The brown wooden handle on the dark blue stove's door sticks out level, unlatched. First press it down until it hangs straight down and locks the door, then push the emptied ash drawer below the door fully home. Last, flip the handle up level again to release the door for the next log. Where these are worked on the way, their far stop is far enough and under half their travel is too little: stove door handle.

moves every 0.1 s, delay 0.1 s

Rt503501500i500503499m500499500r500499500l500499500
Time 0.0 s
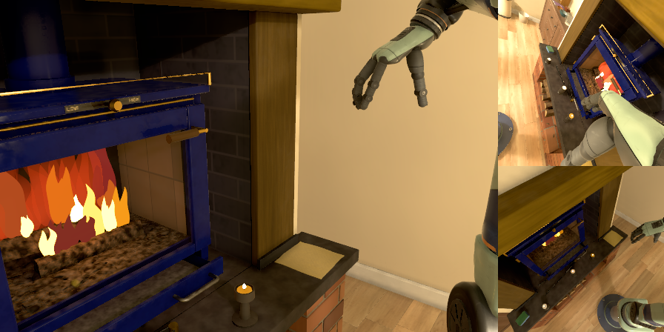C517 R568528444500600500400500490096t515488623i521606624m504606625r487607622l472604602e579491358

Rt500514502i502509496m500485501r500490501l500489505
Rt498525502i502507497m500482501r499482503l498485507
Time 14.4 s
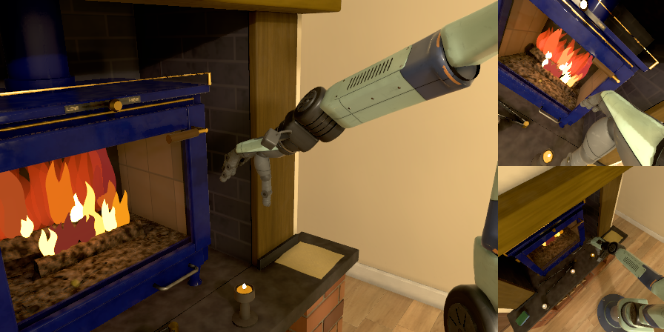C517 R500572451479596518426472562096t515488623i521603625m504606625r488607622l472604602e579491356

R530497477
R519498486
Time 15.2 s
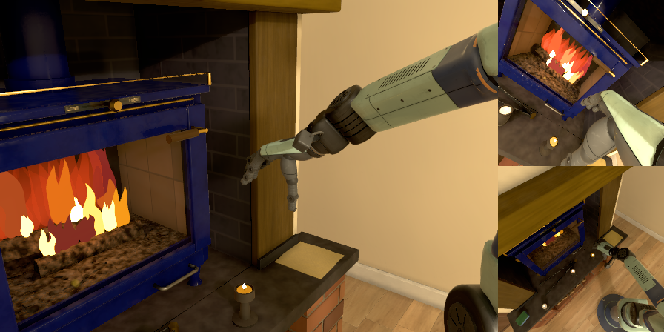C517 R509571443479596518426473562096t515488623i521605625m504606625r488607622l472604602e578493339

hold
hold
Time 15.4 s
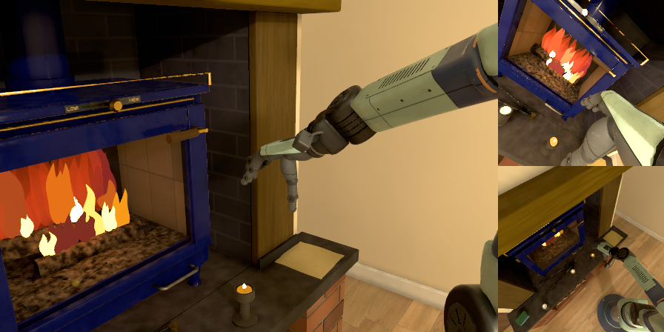C517 R509571443479596518426473562096t515488623i521605625m504606625r488607622l472604602e578493339

hold
hold
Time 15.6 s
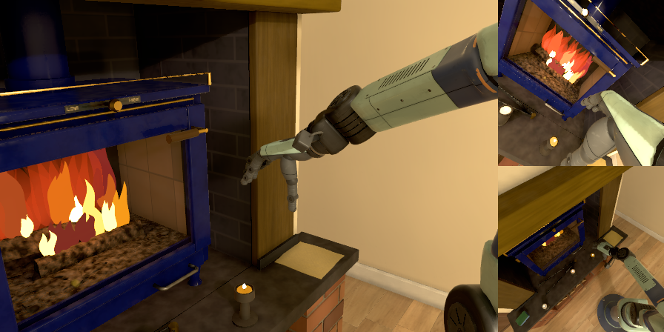C517 R509571443479596518426473562096t515488623i521605625m504606625r488607622l472604602e578493339

hold
hold
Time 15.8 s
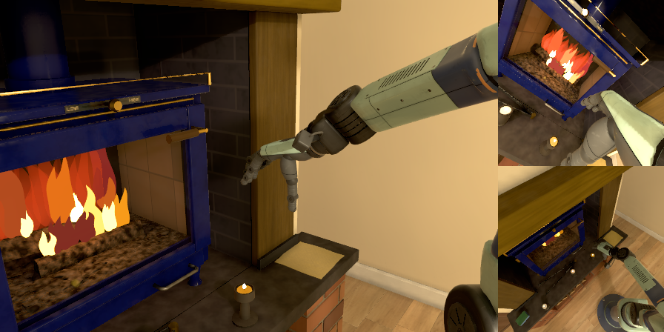C517 R509571443479596518426473562096t515488623i521605625m504606625r488607622l472604602e578493339

hold
hold
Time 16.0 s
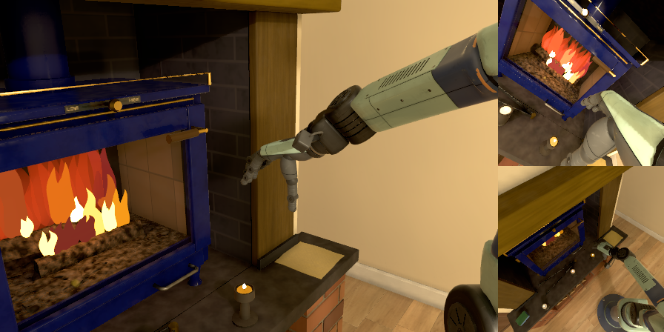C517 R509571443479596518426473562096t515488623i521605625m504606625r488607622l472604602e578493339

hold
hold
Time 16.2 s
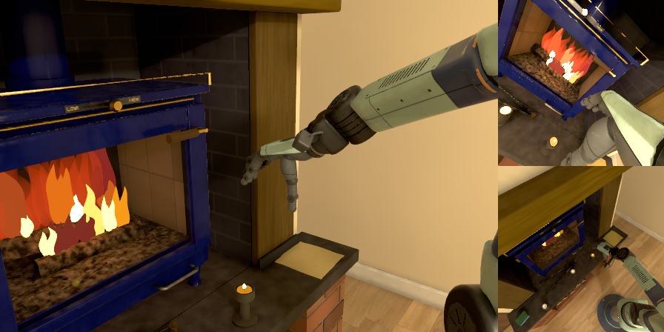C517 R509571443479596518426473562096t515488623i521605625m504606625r488607622l472604602e578493339

hold
hold
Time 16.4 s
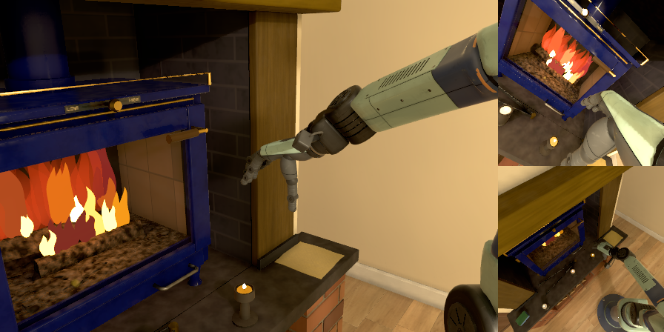C517 R509571443479596518426473562096t515488623i521605625m504606625r488607622l472604602e578493339

hold
hold
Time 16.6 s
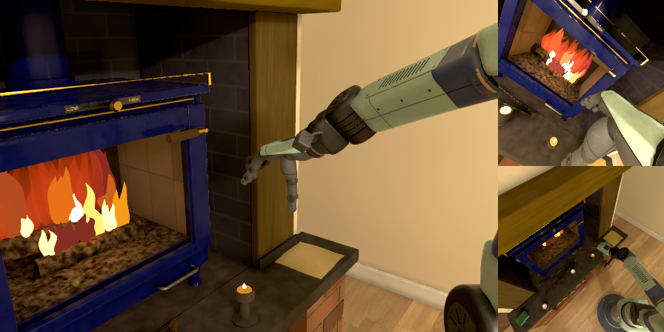C517 R509571443479596518426473562096t515488623i521605625m504606625r488607622l472604602e578493339

hold
hold
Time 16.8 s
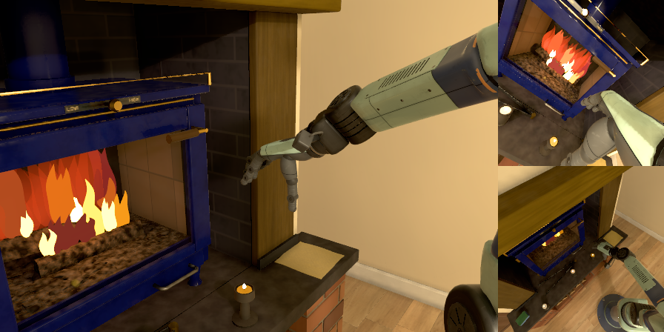C517 R509571443479596518426473562096t515488623i521605625m504606625r488607622l472604602e578493339

hold
hold
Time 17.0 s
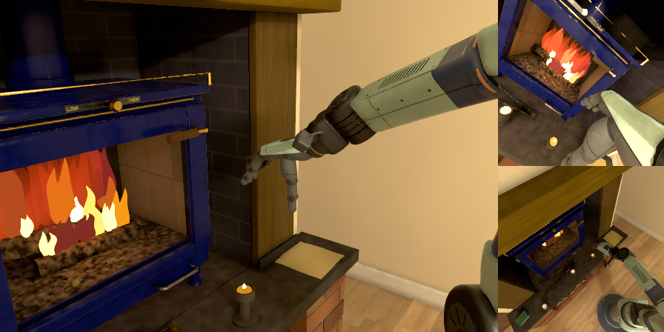C517 R509571443479596518426473562096t515488623i521605625m504606625r488607622l472604602e578493339

hold
hold
